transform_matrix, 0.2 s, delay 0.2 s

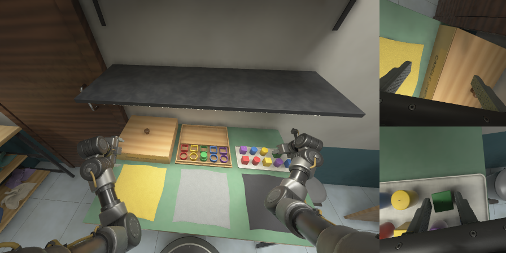R 594 -511 827, 41 2 -91, 4 -100 -1, 43. L 540 355 902, 48 0 -88, 88 0 48, 110. Base. Head 0 46. Camera 131 0 1515, 70 0 -72, 0 -100 0
right matrix: 0.913 0.045 0.407 0.594 0.039 -0.999 0.024 -0.511 0.407 -0.006 -0.913 0.827; gripper: 0.043
left matrix: 0.004 0.879 0.477 0.540 1.000 -0.004 -0.001 0.355 0.002 0.477 -0.879 0.902; gripper: 0.110
base: 0.000 0.000 0.000
head: 0.001 0.800

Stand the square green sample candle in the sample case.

right matrix: 0.913 0.044 0.407 0.594 0.038 -0.999 0.024 -0.511 0.407 -0.006 -0.913 0.827; gripper: 0.038
left matrix: 0.004 0.879 0.477 0.540 1.000 -0.004 0.000 0.355 0.002 0.477 -0.879 0.902
head: 0.001 0.801
